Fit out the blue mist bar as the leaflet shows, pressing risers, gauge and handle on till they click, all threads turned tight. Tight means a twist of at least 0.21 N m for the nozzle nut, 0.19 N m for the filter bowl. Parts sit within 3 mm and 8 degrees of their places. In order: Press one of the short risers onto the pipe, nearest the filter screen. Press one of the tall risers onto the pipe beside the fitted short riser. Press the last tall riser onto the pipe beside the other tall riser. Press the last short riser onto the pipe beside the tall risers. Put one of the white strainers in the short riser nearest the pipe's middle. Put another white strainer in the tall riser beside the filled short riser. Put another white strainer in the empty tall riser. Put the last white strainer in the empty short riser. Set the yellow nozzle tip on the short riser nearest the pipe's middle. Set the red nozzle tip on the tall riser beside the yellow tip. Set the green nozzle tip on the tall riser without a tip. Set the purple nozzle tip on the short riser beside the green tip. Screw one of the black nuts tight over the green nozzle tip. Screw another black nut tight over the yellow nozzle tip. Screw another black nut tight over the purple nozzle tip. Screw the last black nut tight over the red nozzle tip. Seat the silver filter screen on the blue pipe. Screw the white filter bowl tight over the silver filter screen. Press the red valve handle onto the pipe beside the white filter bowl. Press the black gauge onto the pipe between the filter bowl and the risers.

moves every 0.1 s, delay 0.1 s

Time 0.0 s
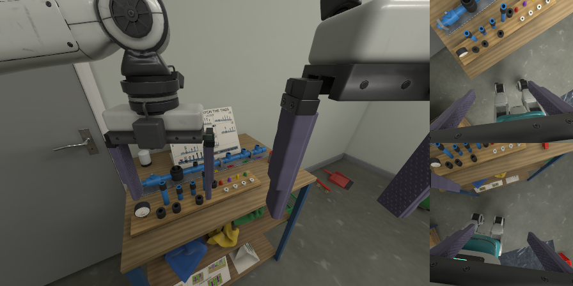C529 R534538278500600500600500501128e603488255 L479558301500600500600500501128e408503281 E499528

hold
B500500495
B500500483
B500500467
B500500452
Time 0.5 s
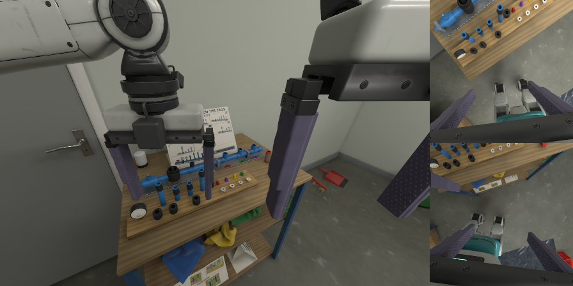C529 R534538278500600500600500501128e603488255 L479558301500600500600500501128e408503280 E499528

L502500500 B500500441
R501500499 B500500435
B500500434
B500500438
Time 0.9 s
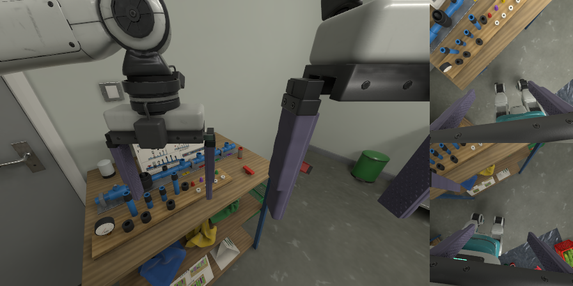C529 R534538278500600500600500501128e603488254 L479558301500600500600500501128e408503281 E499528

B500500446
B500500457
L499500500 B500500471
R499500501 B500500488
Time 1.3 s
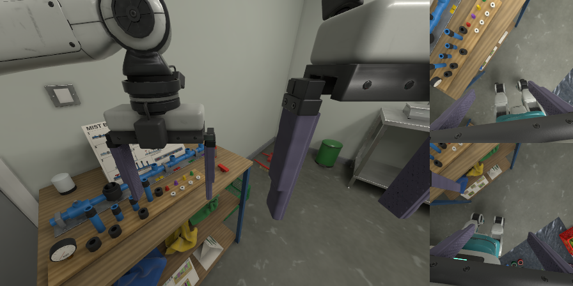C529 R534538278500600500600500501128e603488255 L479558301500600500600500501128e407503280 E499528

L498500500 B506500499
B518500502
B532500500
B544500500
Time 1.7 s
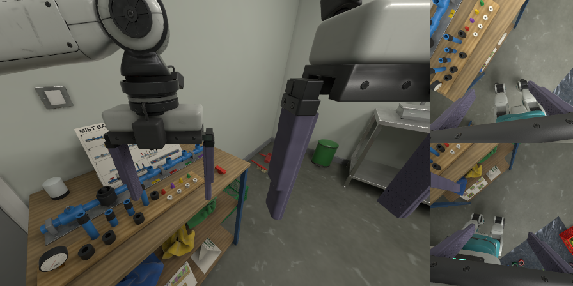C528 R534538278500600501600500501128e603488255 L479558301500600501600500501128e408504281 E499528

B553500500
B558500500
B560500500
B558500500
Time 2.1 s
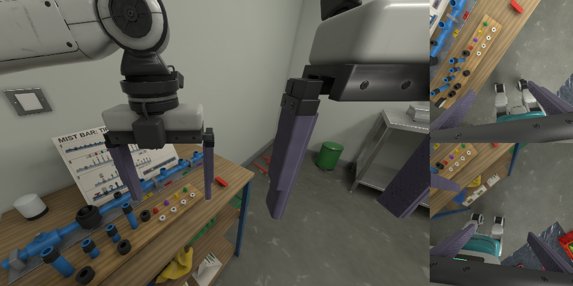C529 R534538278500600500600500501128e603488255 L479558301500600500600500501128e408503280 E499528

B553500500
B545500501
B535500501
B523500500
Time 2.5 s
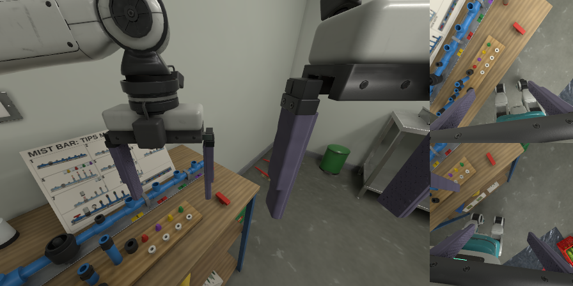C529 R534538278500600500600500501128e603488253 L479558301500600500600500501128e408503279 E499528

hold
B501500505
B499500515
B500500527
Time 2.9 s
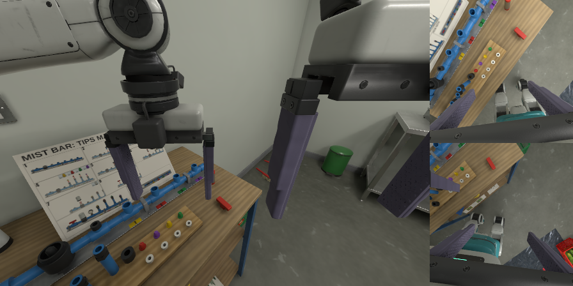C528 R534538278500600500600500501128e603488254 L479558301500600500600500501128e408504282 E499528

B500500537
B500500547
R499500499 L499500499 B501500556
R499500500 B501500563
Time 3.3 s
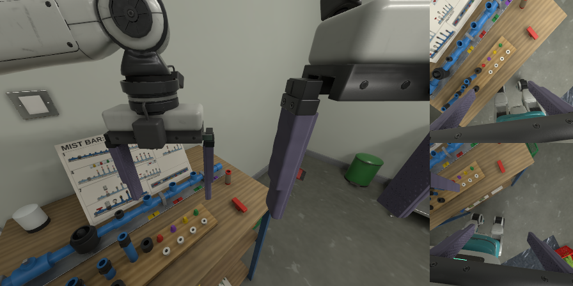C528 R534538278500600500600500501128e603488255 L479558301500600500600500501128e407504281 E499528

R499500501 B500500568
B500500573
B500500575
B500500576
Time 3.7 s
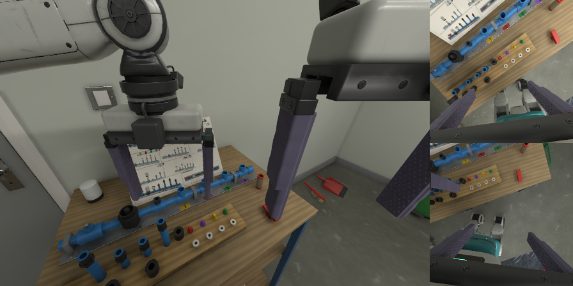C529 R534538278500600500600500501128e603488255 L479558301500600500600500501128e407504281 E499528

B500500575
R500500500 B500500572
B500500567
B500500560
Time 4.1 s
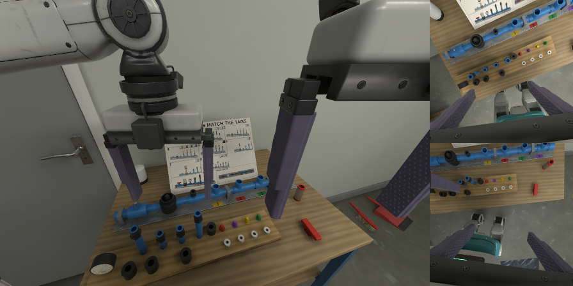C529 R534538278500600500600500501128e603488255 L479558301500600500600500501128e407504280 E499528

B500500553
B500500544
B500500534
B500500524
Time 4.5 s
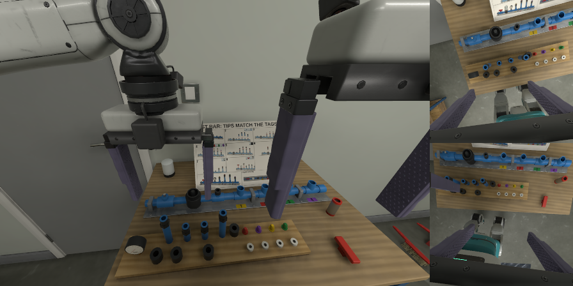C529 R534538279500600500600500501128e603487254 L479558301500600500600500501128e408504281 E499528

R501500500 L501500500 B500500513
hold
R501500499
hold
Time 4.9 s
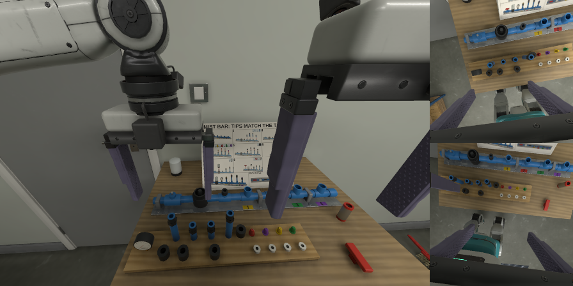C529 R534538278500600500600500501128e603488255 L479558301500600500600500501128e407504280 E499528

R500500500
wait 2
E498502
E484518
E462545
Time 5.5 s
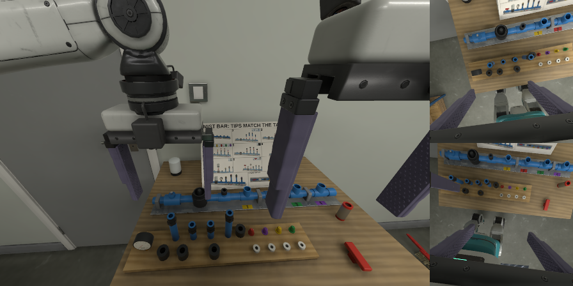C530 R533538279500600500600500503128e603487257 L477558301500600500600500503128e407503279 E498529

E442569
E436575
E450558
hold
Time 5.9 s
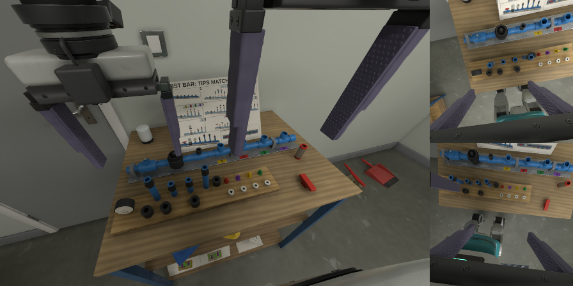C547 R518531289500600500596500529128e591481285 L459551295500600500596500529128e396497255 E483547

hold
hold
hold
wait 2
R499500500500501500460 L498501499
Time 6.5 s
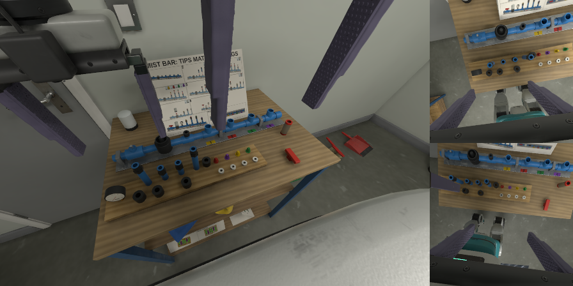C549 R517530289500600500595500531128e590480288 L457550294500600500595500531128e396496253 E482549

R494500503500504500460 L489503495
R488502506500509500460 L478507489
R480513510500517500500 L466511483
R473525513500523500460e479493504 L459513480
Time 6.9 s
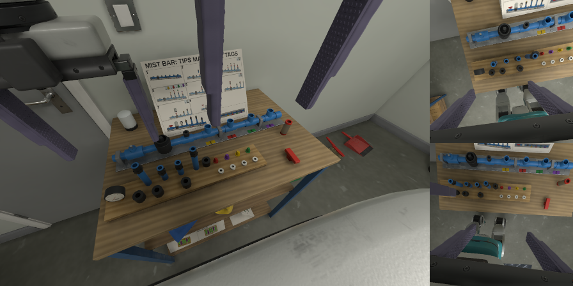C549 R513532291500600500598500521100e585479289 L451553291500600500595500531128e388500247 E482549

R471533515500525500460e475493504 L457513479
R471535515501526500469 L457513478
R471536515501527501500 L457514478
R471536515500528501500 L457514478e479520460
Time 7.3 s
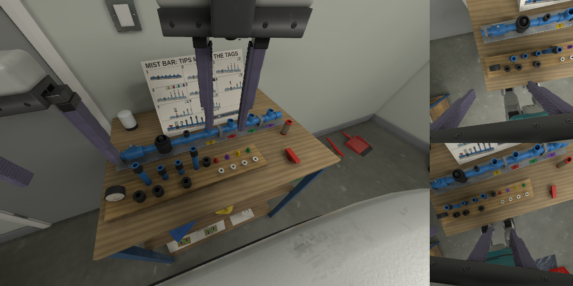C549 R499548299501600500597499476040e573476292 L429560280501600501595499531128e375510231 E482549

R471536515500528501500 L457513479e483520459
R471537515501527501500 L457513479e486522459
R472537514501527501500 L457514478
R472537514501527501500e463504505 L456513478
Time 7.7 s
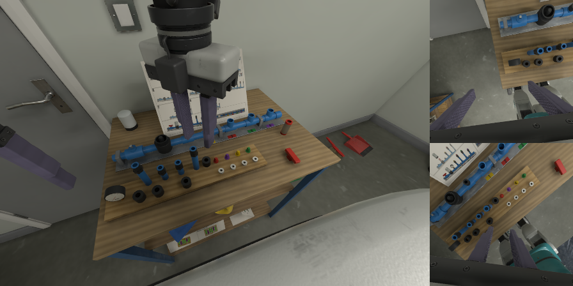C549 R486565305501600500578499438040e557477295 L410566271501600500595499531128e368520211 E482549

R472538514500527501500e462506504 L457513479
R473539514500527501500 L459513479
R475540513501527501500 L466511483
R478539511501526501500 L475508488
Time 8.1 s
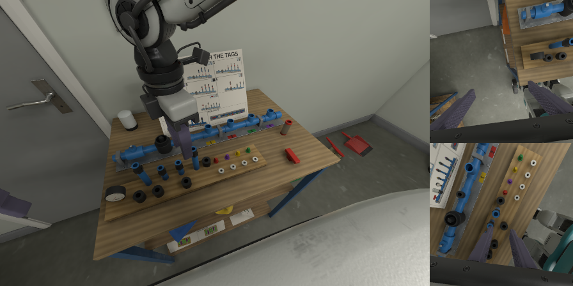C549 R476580311501600499551499414040e540482297 L393571262501600500595499531128e367530195 E482549

R484533508501521501500 L486504494
R491526505501515501500e488515508
R496514502500508501500
hold
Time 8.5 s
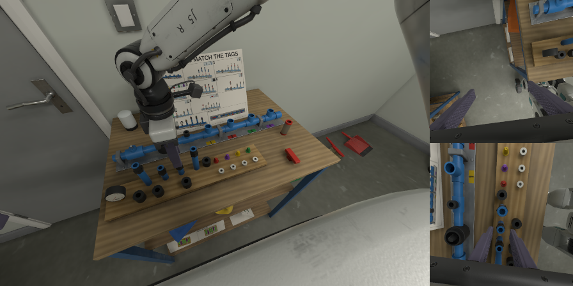C549 R470594314500600500524500403040e533488300 L388572260500600500595500531128e367531193 E482549

hold
R500500500
R500501501 L500500500
R501507501
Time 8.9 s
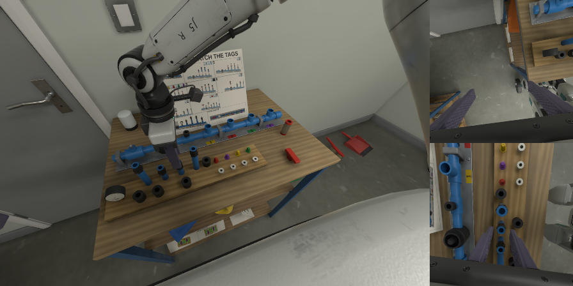C549 R470594314500600500524500403040e533488300 L388572260500600500595500531128e367531193 E482549

R501512500e500507506
R501514500e500510509
R500513500e500509508
R500508500e499506504
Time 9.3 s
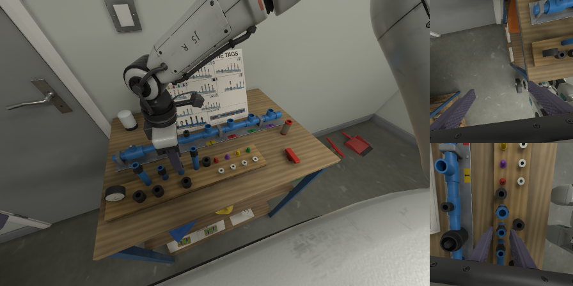C549 R470600314500600500524500403040e533492303 L388573260500600500595500531128e367531193 E482549

Re500502501
hold
R500500500501500500460
R500500500
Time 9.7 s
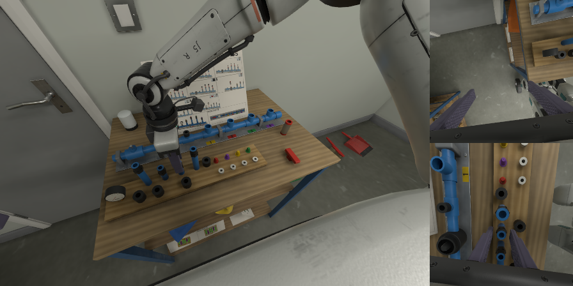C549 R470600314500600500524500403040e533492303 L388572260500600500595500531128e367531193 E482549

R500500500500500500500
hold
hold
hold
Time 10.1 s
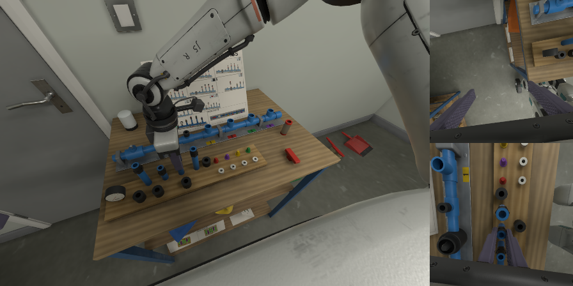C549 R470600314500600500524500403020e533492303 L388572260500600500595500531128e367531193 E482549

R500495500
R500485500
R501474504
R504465511
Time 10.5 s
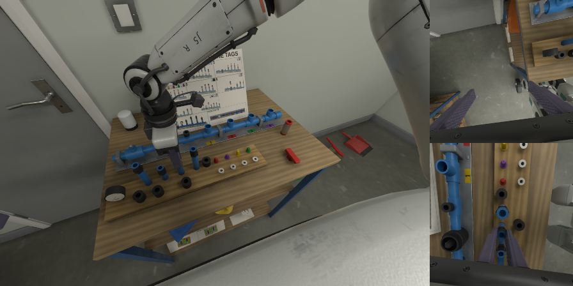C549 R470594315500600500524500403020e535490303 L388573260500600500595500531128e367531193 E482549

R508462522
R513466532
R517473539
R520481543e518510513
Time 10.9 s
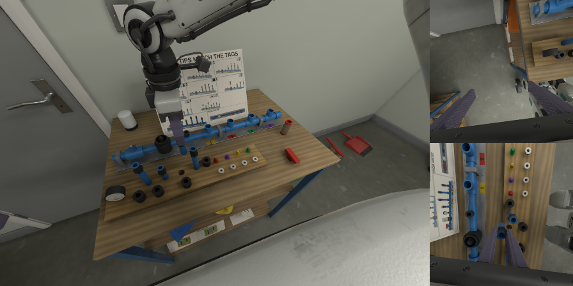C549 R477578330500600500524500403020e543488304 L388572260500600500595500531128e367531193 E482549

R523487545e518513514
R526491545e516513512
R529493544e518517513
R532496542
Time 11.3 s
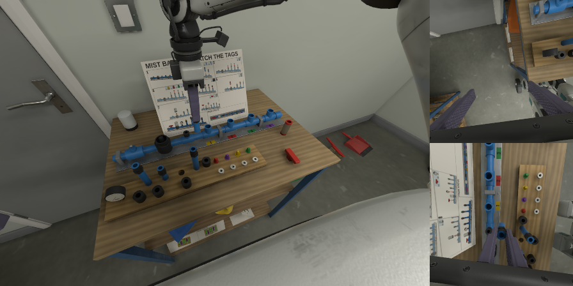C549 R487574348500600500524500403020e552495311 L388573260500600500595500531128e368531193 E482549

R535499540
R536500538
R538501535e518515508
R542502531e521515507
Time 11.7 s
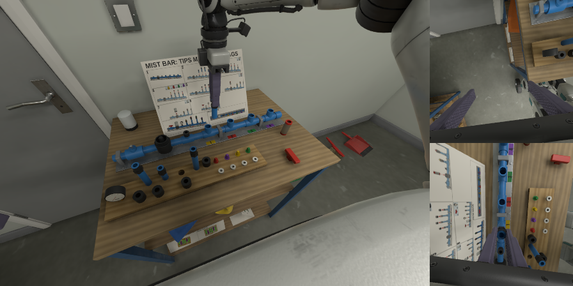C549 R504574365500600500524500403020e559502314 L388573260500600500595500531128e368531193 E482549

R545503529
R545502526
R547503523
R548503520
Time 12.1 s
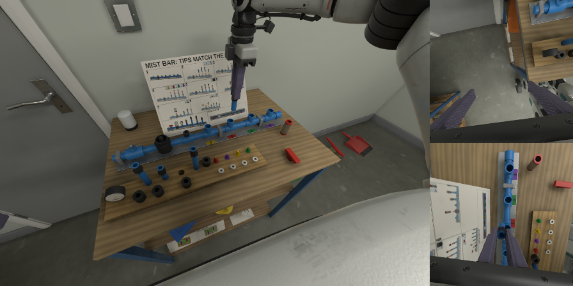C549 R524575376500600500524500403020e569507316 L388572260500600500595500531128e368531193 E482549

R549504517
R550505514
R552506511
R552507509
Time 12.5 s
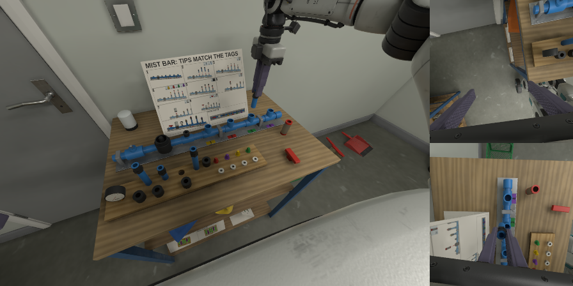C549 R547577383500600500524500403020e579510315 L388572260500600500595500531128e367531193 E482549

R545509506
R533512503
R519510502
R508505501
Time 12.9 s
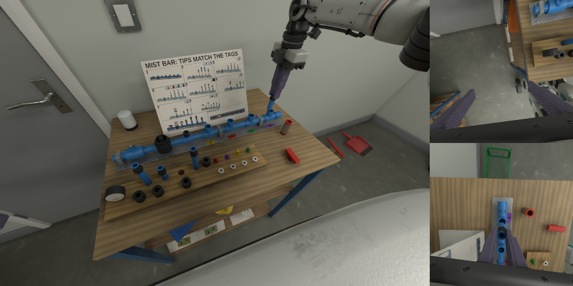C549 R562582385500600500524500403020e586514313 L388572260500600500595500531128e367531193 E482549

hold
hold
hold
R499501501
R500502501
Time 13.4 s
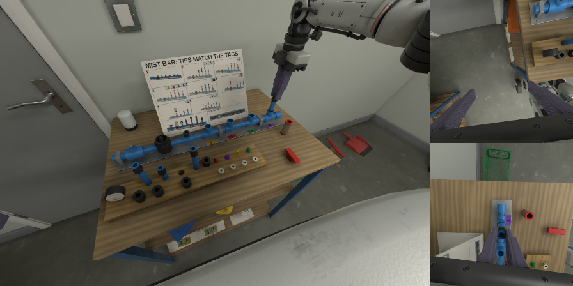C549 R563582385500600500524500403020e586514314 L388572260500600500595500531128e367531193 E482549

R500504500
R500505500
R500506500
R500506500
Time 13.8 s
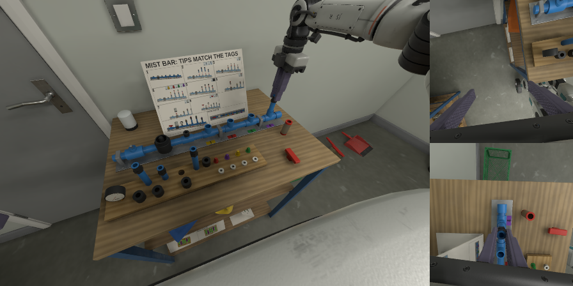C549 R563585385500600500524500403020e587515314 L388572260500600500595500531128e367531193 E482549

R500505500
R500505500
R500506500
R500506500
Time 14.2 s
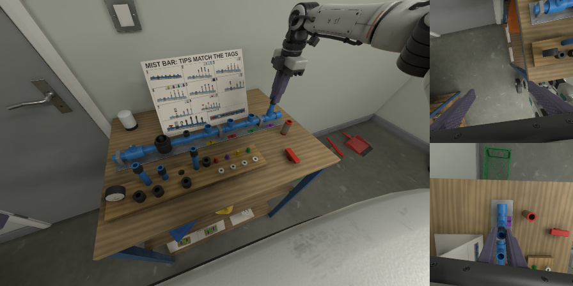C549 R563587385500600500524500403020e587516314 L388572260500600500595500531128e367531193 E482549

R500505500
R500505500
R500505500
R500508500
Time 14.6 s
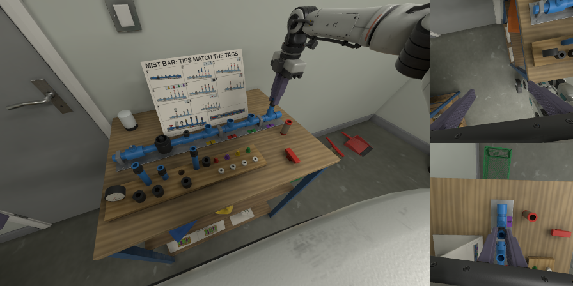C549 R563588385500600501524501403020e587516314 L388572260500600500595500531128e368531193 E482549

R500510500
R500513500
R500515500
R500501501500500500500
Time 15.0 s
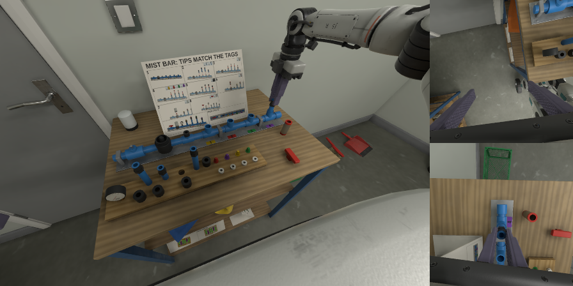C549 R563588386500600501524501403020e587517315 L388573260500600500595500531128e368531193 E482549

hold
hold
hold
hold
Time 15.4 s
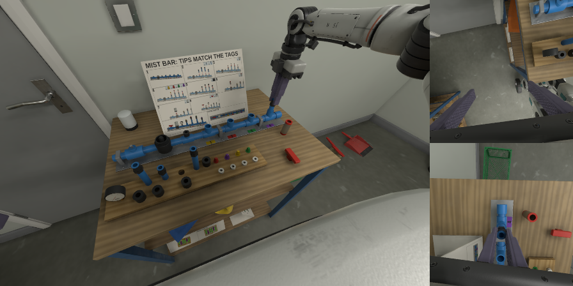C549 R563588385500600501524501403020e587516314 L388572260500600500595500531128e367531193 E482549

hold
R499499501
R499498501
hold
hold
hold
R500499501500500500520
R500500501
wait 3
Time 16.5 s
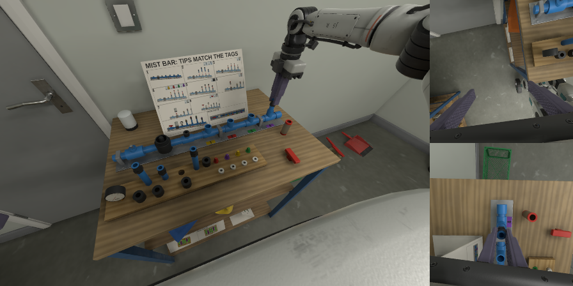C549 R563588385500600501523501403037e587516314 L388572260500600500595500531128e367531193 E482549

hold
R500500499
R500499499
R500490500
